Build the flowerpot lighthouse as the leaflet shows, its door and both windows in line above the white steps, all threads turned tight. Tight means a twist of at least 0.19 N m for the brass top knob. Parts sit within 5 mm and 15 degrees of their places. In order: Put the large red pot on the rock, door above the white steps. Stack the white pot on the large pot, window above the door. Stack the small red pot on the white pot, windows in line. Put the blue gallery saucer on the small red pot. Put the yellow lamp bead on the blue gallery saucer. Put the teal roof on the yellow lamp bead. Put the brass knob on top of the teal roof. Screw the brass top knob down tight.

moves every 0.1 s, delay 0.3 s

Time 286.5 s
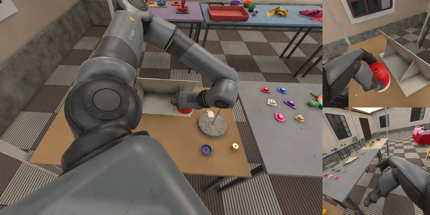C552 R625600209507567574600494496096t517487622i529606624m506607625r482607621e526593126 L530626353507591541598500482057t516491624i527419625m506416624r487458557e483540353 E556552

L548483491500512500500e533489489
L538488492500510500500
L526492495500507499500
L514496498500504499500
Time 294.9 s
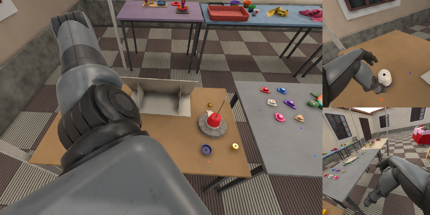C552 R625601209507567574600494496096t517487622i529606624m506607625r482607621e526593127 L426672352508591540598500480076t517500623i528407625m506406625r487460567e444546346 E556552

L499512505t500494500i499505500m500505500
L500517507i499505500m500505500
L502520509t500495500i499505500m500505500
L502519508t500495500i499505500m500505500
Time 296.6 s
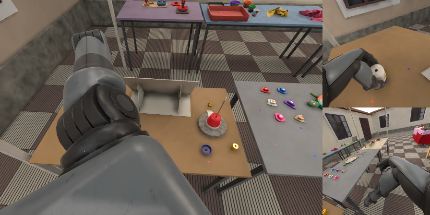C552 R625601209507567574600494496096t517487622i529606624m506607625r482607621e526593127 L426684358508591540598500480045t517487624i526426625m506423624r487460567e450558348 E556552

Li499517496r500500497
L500498500r500500497
L502487500r500500497
L505473500
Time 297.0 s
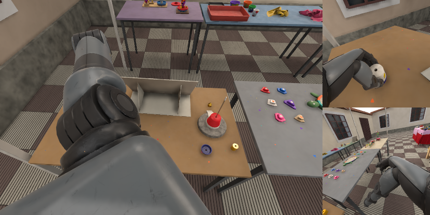C552 R625601209507567574600494496096t517487622i529606624m506607625r482607621e526593127 L426684358508591540598500480041t517483623i526426624m506424624r487460564e450558348 E556552

L513460499r500499497
L522453498
L530452498
L537454498501501500500t504468491m500518495r500499499
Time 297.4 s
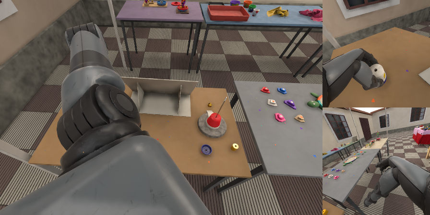C552 R625600209507567574600494496096t517487622i529606624m506607625r482607621e526593126 L427680358508591540598500480041t516483623i526427624m506424624r487460560e448551347 E556552

L543458498
L547463498
L551468498
L554471498500501500500
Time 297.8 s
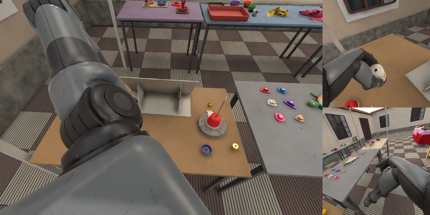C552 R625601209507567574600494496096t517487622i529606624m506607625r482607621e526593127 L440658357508591541598500479041t516483623i526427624m506424624r487459557e438533341 E556552

L555474497
L556478497
L558480497500501499500
L558481497e534509520
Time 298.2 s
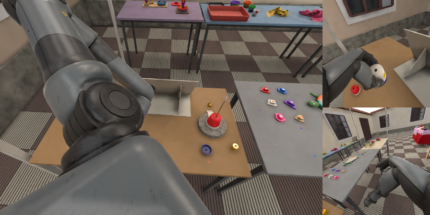C552 R625600209507567574600494496096t517487622i529606624m506607625r482607621e526593127 L462643356509591541598500479041t517483623i526427624m506424624r487458557e437529338 E556552

L558483497e540511520
L559483498e542510518
L558485497500501500500
L558485497
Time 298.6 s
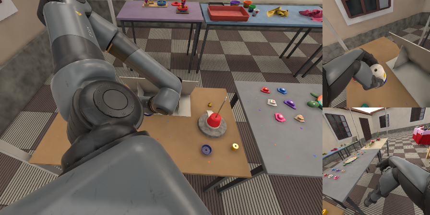C552 R625600209507567574600494496096t517487622i529606624m506607625r482607621e526593126 L487634354509591540598500478041t517483623i526427624m506424624r487458557e448533345 E556552

L558486496
L559486497
L558487497
L558487496500501499500e547503497
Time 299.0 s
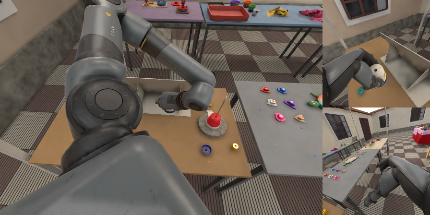C552 R625600209507567574600494496096t517487622i529606624m506607625r482607621e526593126 L513627353509591541597501477041t517483623i526427624m506424624r487458557e467537352 E556552

L558488496e552493491
L558489497500501500500e553488486
L557490497e551490482
L554491496500501499500e544494481
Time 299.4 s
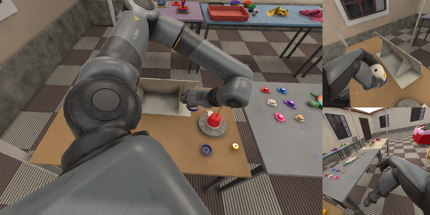C552 R625600209507567574600494496096t517487622i529606624m506607625r482607621e526593126 L539621352509591541597500477041t517483623i526427624m506424624r487458557e488540353 E556552

L542493497e532498484
L528496499500501499500
L515498500
L506499501
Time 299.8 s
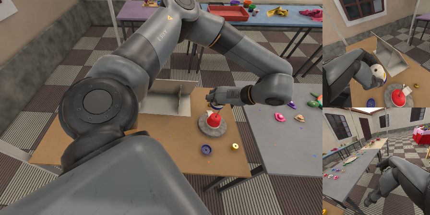C552 R625601209507567574600494496096t517487622i529606624m506607625r482607621e525593127 L564617350509591540597501476041t517483623i526427624m506424624r487458557e511536345 E556552

L502499501
L501499500
hold
L500500500
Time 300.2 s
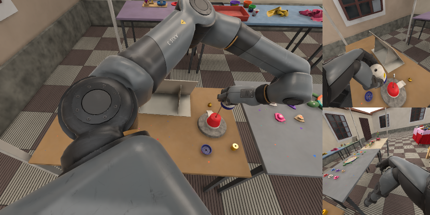C552 R625601209507567574600494496096t517487622i529606624m506607625r482607621e526593126 L573616350510591540597500475041t517483623i526427624m506424624r487458557e517537342 E556552

hold
hold
hold
L502500508
L505500517499500501500
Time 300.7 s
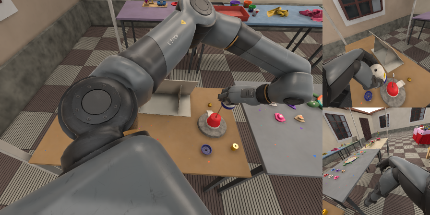C552 R625601209507567574600494496096t517487622i529606624m506607625r482607621e526593127 L573616350510591540597500475041t517483623i526427624m506424624r487458557e518537342 E556552

L507501525498500501500
L507505529498500501500
L506514526
L505524518
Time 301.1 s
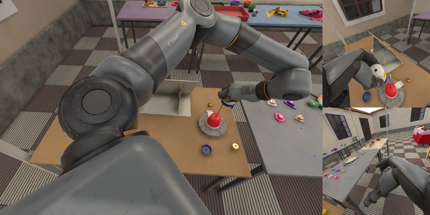C552 R625601209507567574600494496096t517487622i529606624m506607625r482607621e526593127 L574616354510591540597500475041t517483623i526427624m506424624r487458557e518537342 E556552

L503528508
L501528502t505467491i499516497m500518494r500499500
L500520500
L499512499
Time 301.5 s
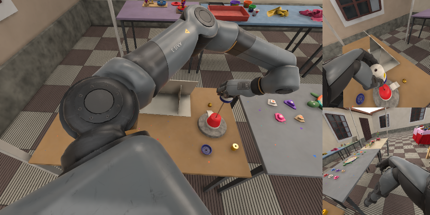C552 R625600209507567574600494496096t517487622i529606624m506607625r482607621e526593126 L577624365509592538597501476041t517483623i526427624m506424624r487458557e520542340 E556552

L499508500
L500507500
hold
hold
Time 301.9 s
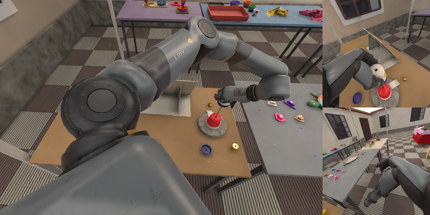C552 R625601209507567574600494496096t517487622i529606624m506607625r482607621e526593127 L577632365509592538597501475041t518483624i526427625m506425624r486457557e522548339 E556552

hold
hold
L499500500
hold
L499500500
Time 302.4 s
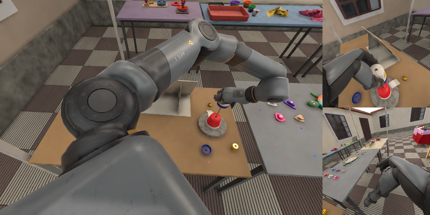C552 R625601209507567574600494496096t517487622i529606624m506607625r482607621e526593127 L577633365509592538597501475041t518483624i526427625m506425624r486457557e522549339 E556552

Lt502467491i499516496m500517494
hold
hold
L500515500
L500532500
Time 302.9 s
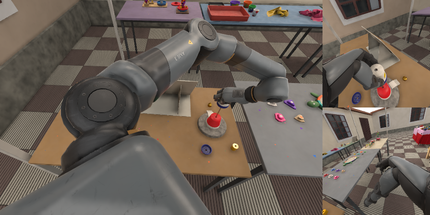C552 R625601209507567574600494496096t517487622i529606624m506607625r482607621e526593126 L577633365509592538597501475041t518483624i526427625m506425624r486457557e522549339 E556552

L500545500
L500549500
L500544500
L500534500
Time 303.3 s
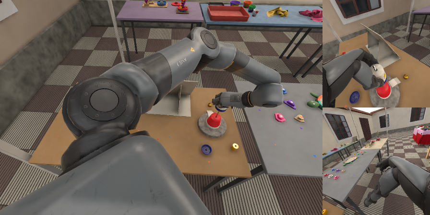C552 R625600209507567574600494496096t517487622i529606624m506607625r482607621e526593127 L577643365509592538597501475041t517483624i526427625m506425624r486457557e524553338 E556552

L499522499
L499512500
hold
L500501500
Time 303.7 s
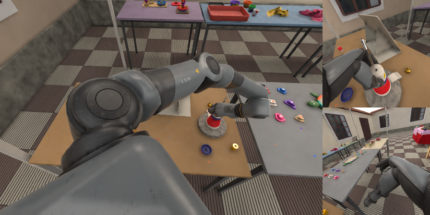C552 R625601209507567574600494496096t517487622i529606624m506607625r482607621e526593126 L577660365509592538597501476041t517483624i526427625m506425624r486457557e528566331 E556552

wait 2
Lt502483497i499508499m500509498
L500500500t500499500i500501500m500501500
L500499500t500501500i500499500m500499500
L500499500499501501500t500501500i500498500m500498500
L499499500500506501500t500501500i500498500m500498500
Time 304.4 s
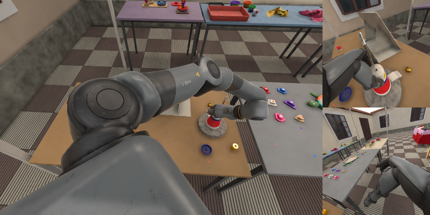C552 R625601209507567574600494496096t517487622i529606624m506607625r482607621e526593127 L577662365509592538597501475042t517484624i526426625m506424625r486457557e528569330 E556552

L499499500500513500500t500502500i500497500m500498500
L499499501500519499500t500507500i501492500m500492500r500501504
L499499501500523500500t500508500i501490500m500491500r500501505
L498500500500526500500t500505500m500494500r500501505
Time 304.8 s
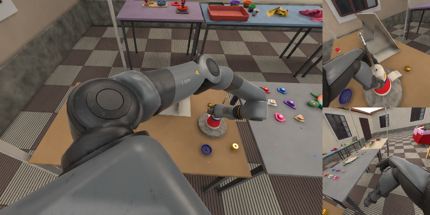C552 R625601209507567574600494496096t517487622i529606624m506607625r482607621e526593126 L577662365511592537595501469047t517486624i526424625m506422625r486457557e527567331 E556552

L499500500500528500500r500501505
L499500500500526500500r500501504
L499499501500523500500r500501504
L499499501500518500500t500499500
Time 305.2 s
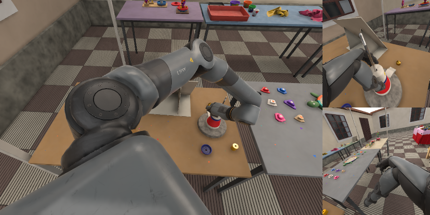C552 R625601209507567574600494496096t517487622i529606624m506607625r482607621e526593127 L577662365524592530577501436063t517493624i527414625m506414625r487458562e523560337 E556552

L500500500500513500500
L500500500500507500500
hold
L500500500
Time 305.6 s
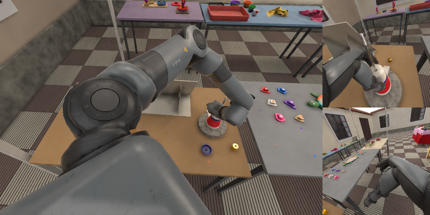C552 R625600209507567574600494496096t517487622i529606624m506607625r482607621e526593127 L577662365533592521553501415063t517493624i527414625m506414625r487460567e517554342 E556552

hold
Lt500498500i500502500m500503500
Lt500495500i500504500m500505500
L500501500m500505500
Lt500496500i500504500m500505500
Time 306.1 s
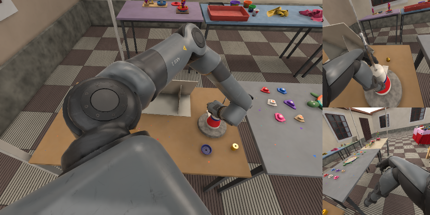C552 R625601209507567574600494496096t517487622i529606624m506607625r482607621e526593127 L577662365533592520549501413062t517493624i527414625m506414625r487460567e516553343 E556552

L500501500t500496500i500504500m500505500
Lt500496500i500505500m500505500
Lt500496500i500505500m500505500
Lt500501500i499506500m500501500
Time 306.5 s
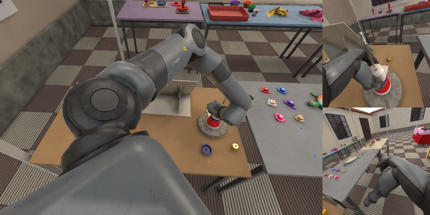C552 R625601209507567574600494496096t517487622i529606624m506607625r482607621e526593127 L577662365533592520550501413052t517488624i527419625m506420625r487460567e517553343 E556552

Li499506500
Li500503500
Lt501486498i500505499m500507498r500500499
Lt502473495i499510498m500512497r500500497
